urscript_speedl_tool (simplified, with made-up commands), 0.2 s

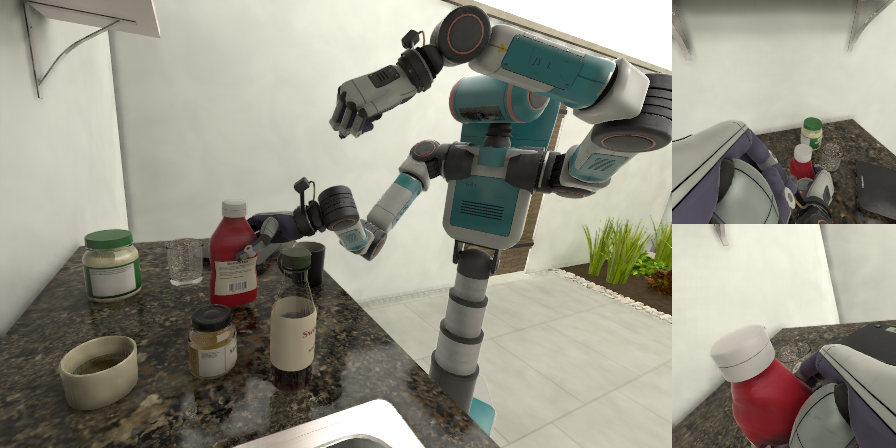R -183 226 588, -66 53 -53, -63 0 78, 52, tips 14 13 122, 21 80 123, 4 79 123, -13 78 120, -28 76 107. L 14 -6 574, -28 80 53, 88 -1 48, 0, tips 22 -45 80, 18 -48 118, 6 -37 88, -9 -31 78, -20 -32 71. Camera 355, 2 26 96, 100 -7 0

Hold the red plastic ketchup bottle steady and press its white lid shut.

right: speedl(in_tool([-0.025, 0.061, 0.062, 0.01, 0.00, 0.00]), a=5)
right: rq_move(155)
right: set_thumb([0.000, 0.000, 0.000])
right: set_index([0.000, 0.000, 0.000])
right: set_middle([0.000, 0.000, 0.000])
right: set_ring([0.000, 0.000, 0.000])
right: set_little([0.000, 0.000, 0.000])
left: speedl(in_tool([0.004, 0.000, 0.002, 0.00, 0.00, 0.01]), a=5)
left: rq_move(254)
left: set_thumb([0.000, 0.000, 0.000])
left: set_index([0.001, 0.002, 0.005])
left: set_middle([0.000, 0.000, 0.000])
left: set_ring([0.000, 0.000, 0.000])
left: set_little([0.000, 0.000, 0.000])
